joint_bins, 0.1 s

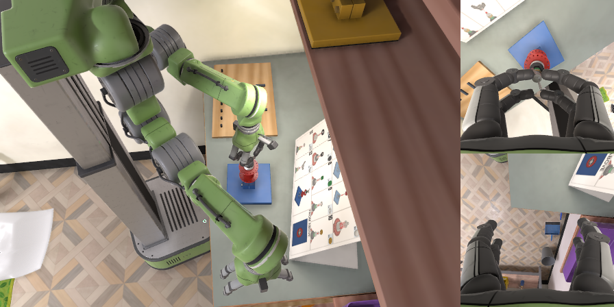R joints 75 -8 93 32 112 157 47, 192 -623 262, 0 0 -100, 98 -18 0, 126, tips 18 -74 147, 18 74 147, -18 74 147, -18 -74 147. L joints -63 22 73 1 40 -119 134, 324 -280 200, 0 0 -100, -86 -51 0, 9, tips 19 13 130, 18 -12 130, -18 -12 131, -18 13 130. Torso joints 774. Base. Camera 110 -768 1062, 16 51 -85, 92 -38 -5

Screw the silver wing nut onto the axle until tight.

128 128 128 128 128 128 128 255 128 128 128 128 128 128 128 128 128 128 128 128 128 127 128 129 127 129 144 19 128 128 128 128 128 128 128 128 128 128 128 128 128 128 128 128
